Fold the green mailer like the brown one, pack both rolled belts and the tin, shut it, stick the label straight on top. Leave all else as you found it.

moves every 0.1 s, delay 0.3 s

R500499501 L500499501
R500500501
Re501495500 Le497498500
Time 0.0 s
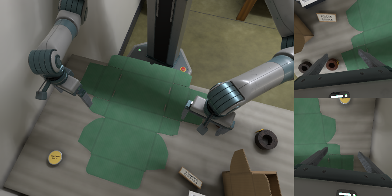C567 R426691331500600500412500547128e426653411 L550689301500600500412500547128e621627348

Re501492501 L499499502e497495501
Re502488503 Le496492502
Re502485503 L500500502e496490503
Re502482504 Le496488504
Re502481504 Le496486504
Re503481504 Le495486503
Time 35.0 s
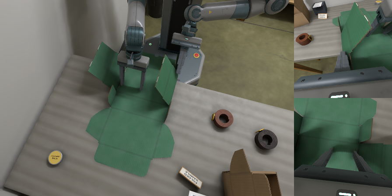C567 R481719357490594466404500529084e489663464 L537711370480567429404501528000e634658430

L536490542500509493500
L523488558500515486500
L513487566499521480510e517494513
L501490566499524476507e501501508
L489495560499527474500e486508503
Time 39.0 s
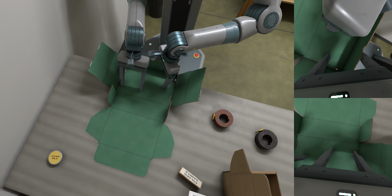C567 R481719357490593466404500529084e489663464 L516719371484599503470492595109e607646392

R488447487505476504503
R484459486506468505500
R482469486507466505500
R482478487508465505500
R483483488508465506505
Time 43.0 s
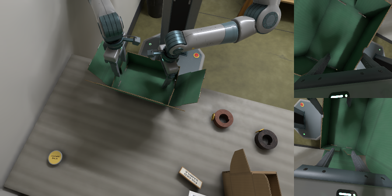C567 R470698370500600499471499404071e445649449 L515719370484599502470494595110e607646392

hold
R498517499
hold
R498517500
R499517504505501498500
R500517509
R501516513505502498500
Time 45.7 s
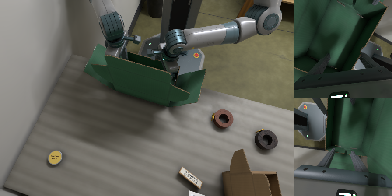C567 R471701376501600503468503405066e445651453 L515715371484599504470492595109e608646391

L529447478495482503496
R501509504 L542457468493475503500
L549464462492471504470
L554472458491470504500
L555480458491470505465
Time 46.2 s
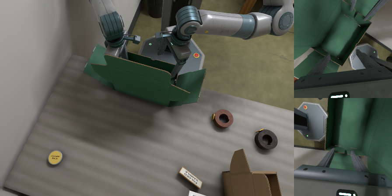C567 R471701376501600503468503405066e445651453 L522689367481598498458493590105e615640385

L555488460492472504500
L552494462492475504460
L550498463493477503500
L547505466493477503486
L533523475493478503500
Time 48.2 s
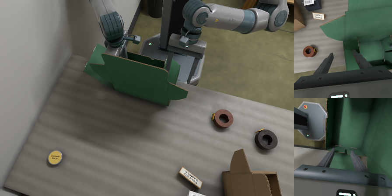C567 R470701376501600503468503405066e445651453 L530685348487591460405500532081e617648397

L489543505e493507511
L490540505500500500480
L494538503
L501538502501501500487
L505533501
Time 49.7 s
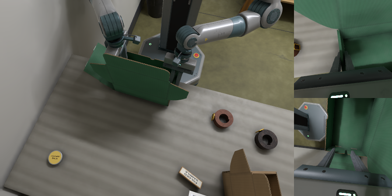C567 R471701376501600504468504405066e445651453 L529714349486591460405500532010e617654407

L501507499
L501511500
L501513500
L501516500e500500501
L501521500
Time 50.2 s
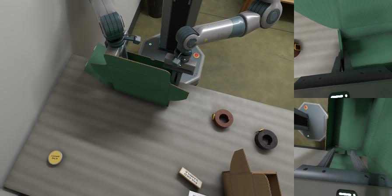C567 R471701376501600504468504405066e445651453 L529715349486591460405500532008e617654407

L501522500
hold
hold
hold
R495489500491505502500
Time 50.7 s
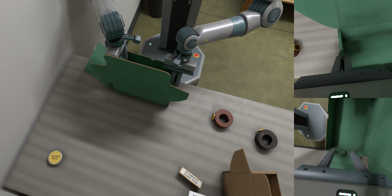C567 R471701376501600503468503405066e446651453 L529716349486591460405500532009e617653406

R489471499483510504500
R481464500481520502500
R474470502485527498497
R469482503489532494500e504509529
R466488503491534493493
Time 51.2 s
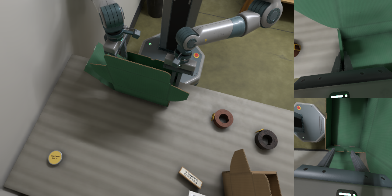C567 R469695377498600492461492408067e444652457 L529716348487590459405500532008e617654406

R465491504492535493500
R464492506492535493485
R462494506492535493500
R460496506492534493481
R459498507492534493500
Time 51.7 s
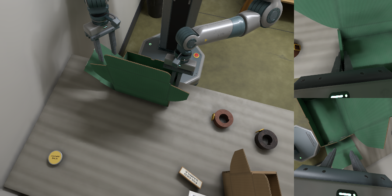C567 R455687379499597476421484440043e444656470 L529716348487590459405500532008e617653406

R458499507492534493484
R458502507492534493500e520509515
R461508506492534493495
R474527504493532494500
R490540499493529495500
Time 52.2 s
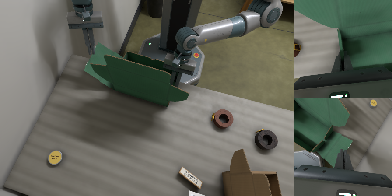C567 R437686382494594465401490490003e449659480 L529716348487590459405501532008e617653406

R512528494496519497500
R528502488
R538480484
R540473483
R546476482
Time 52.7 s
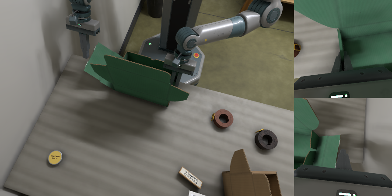C567 R431696383487591460405500532000e463663485 L529716348487590459405501532008e617654406

R547480481
R547482481
R547486482500500500519
R542492484
R535498486500500500540
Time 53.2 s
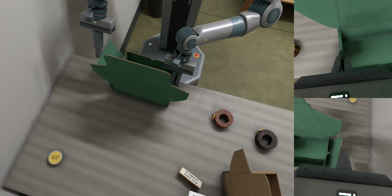C567 R449685376486591460405500533000e473664476 L529716348487590459405500532008e617654406

R525506489500500499537
R519514492500499499538
R516527493
R516539493500500499508
R513547495
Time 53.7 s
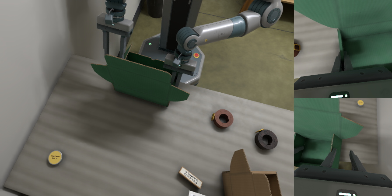C567 R465683371486590460406500533070e483664470 L529716348486590460405500532008e617654406

R510549496500500500480
R509546496
R509542496501499500474
R505540497
R499538500501500500487
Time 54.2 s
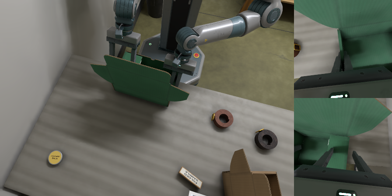C567 R472699369486590459406500533069e488665475 L529716348486590459405500532008e617654406

R495533502
R496527501
R490515502
R486505503500500499479
R486499504
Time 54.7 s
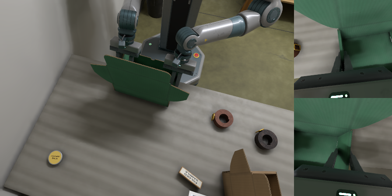C567 R472713369486591460405500533042e489665478 L529716348487590459405501532008e617653406

R491497502500500501490
R494496501501500502490
R495495500501500502490
R497496500501500501492
R499498499500500501495
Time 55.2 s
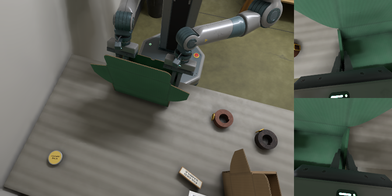C567 R469715370487591460405501533017e486666480 L529716348486590459405500532008e617654406

R499503499500500500495
R499508499
R499513499
R499515499
R499519499
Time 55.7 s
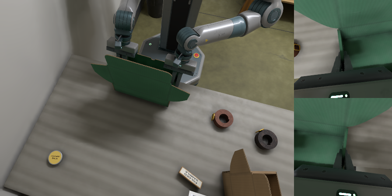C567 R468714370486591460406499533008e486666479 L529716348486590459405500532008e617654406

R499524499500500500500
R499525499
hold
hold
hold
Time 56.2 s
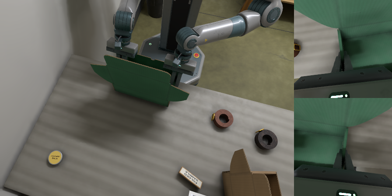C567 R468715370486590460405500533009e486665479 L529716348486590459405500532008e616653406

hold
hold
hold
R499512499 L500509501
R500502496 L499501498
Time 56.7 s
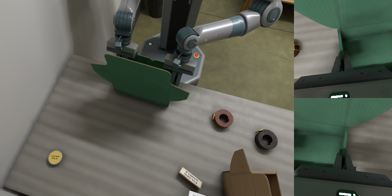C567 R468715370486590459405500533009e486666479 L529716348486590459405500532008e616653406

R504500486 L504499488
R510500474 L509499476
R515500468 L514499469
R517500466 L516500467
R517501466 L516500467500500500500
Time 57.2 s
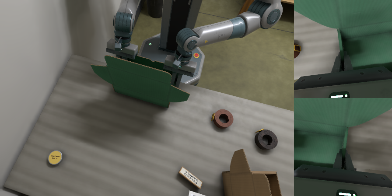C567 R468715367486590460405500532009e486666479 L529716346486590459405500532008e617654406

R515501468 L514500469
R510501478 L509500478
R505501489500500500523 L504500490500500500523
hold
hold
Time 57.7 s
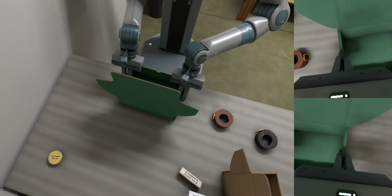C567 R475715352486591460405500532009e489663465 L536716331486591460405500532008e619649399

hold
R500496501 L500496501
R500480501 L500480501e503494492
R500462501 L500461501e506490487
R500448501 L500447500
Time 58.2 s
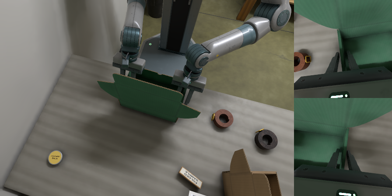C567 R476715350486591460405500532032e490663462 L537716330486591460405500532031e620649398

R499446502500500500515 L501445501500500500512
R493449503 L507453498500504501500
R484455504499500500536 L517467495501509502531
R472464506499499500500 L533486488501517503500
R462471508499499500513 L546501483501523505533
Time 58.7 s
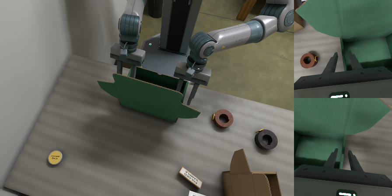C567 R476698351486591460405500532047e491662459 L537698329486591460405500533043e622645394

R453474510499499500500 L555510481500526504500
R452476511499499501500 L559513480499527504511
R465483509499499501500 L559514480497526502500
R481492505 L559517481497524500500
L559519482496521498500
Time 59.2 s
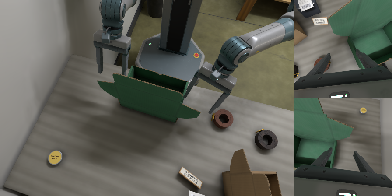C567 R461683353487590458405500531090e483661456 L554695323471590467419495559116e642636391

L557519482496518497500
L540513488497512497500
L520506495
hold
hold
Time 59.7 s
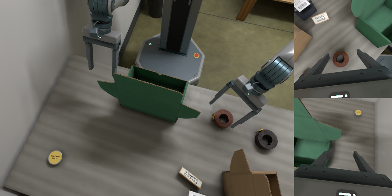C567 R454680355486590458405500530090e477661457 L580703315462589475443499582116e661623392

hold
L499499501
hold
hold
L499499502
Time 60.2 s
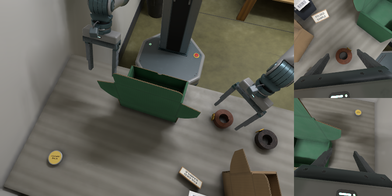C567 R454680355486590458405500530090e477661457 L583704314462589475446500584116e663621392

R499499502
hold
hold
hold
L500516502
L500532502
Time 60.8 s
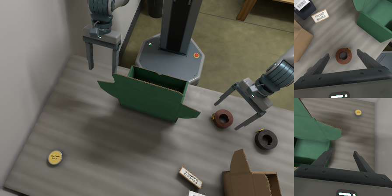C567 R454680355486590458405500530090e477661457 L583704314462589475445500584116e663621392

L500541503
L500535501
L500522502
L500510502
hold
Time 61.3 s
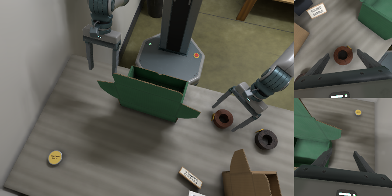C567 R454680355486590458405500530090e477661457 L583714314462589476446500584116e660625393

L499499501500500500460
L499499501500500500460
L499499501500500500460
L499499501500500500490
L500499501499500500490
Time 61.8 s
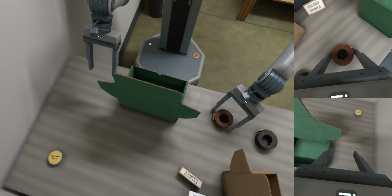C567 R454680355486590458405500530090e477661457 L583719314462589476446500584086e657627394

L500499501500500500490
L500497501500500500490
L499486501
L499472501
L499462501e514483495
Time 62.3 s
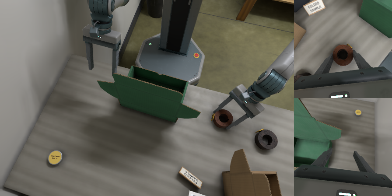C567 R454680355486590458405500530090e477661457 L583719314462589475445500584076e657627394

L500461501
L499472502
hold
hold
hold
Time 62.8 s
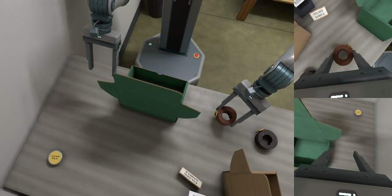C567 R454680355486590458405500530090e477661457 L583707314462589475445500584076e662623393

R481508494499497500500 L479488509498497502500
R463516487498494500500 L458478518496494503500
R448522482498493501500 L441471526495490504500
R444523481498493500500 L437470527495488505500
R445523480499494500500 L437474528496486506500
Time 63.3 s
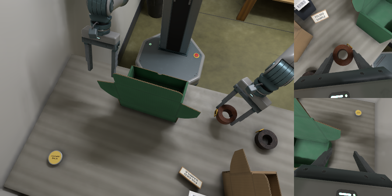C567 R450682352487589457404499528090e473660457 L577702317461588473443500582076e662623393

R446522480500495500500 L438478528497485506500
R447522480500496500500 L438483529499484504500
R449521481 L438488528500483503500
R464515488500499499500 L436493529501483501500
R481506495 L436496529502483500500
